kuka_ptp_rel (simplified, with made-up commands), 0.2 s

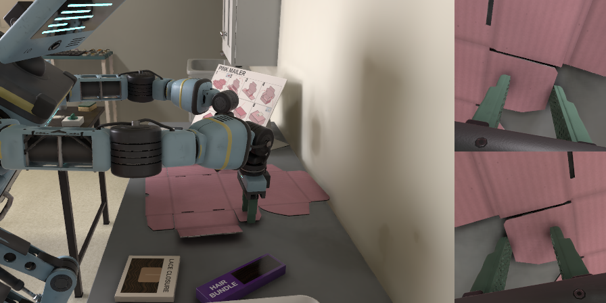R joints 127 20 -101 55 101 -81 33, 674 -180 20, -1 7 -100, 0 100 7, 45. L joints 123 19 -93 55 94 -84 37, 674 165 18, 0 -5 -100, -2 100 -5, 46. Torso joints 283. Base. Camera 437 -1087 538, 18 92 -35, 98 -18 2

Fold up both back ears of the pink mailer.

R: PTP_REL {A1 2.13, A2 -4.86, A3 -2.56, A4 -2.76, A5 -3.04, A6 -4.64, A7 2.15}
R: GRIP(43.7)
L: PTP_REL {A1 2.17, A2 -4.82, A3 -2.58, A4 -3.40, A5 -2.81, A6 -4.63, A7 1.26}
L: GRIP(44.4)
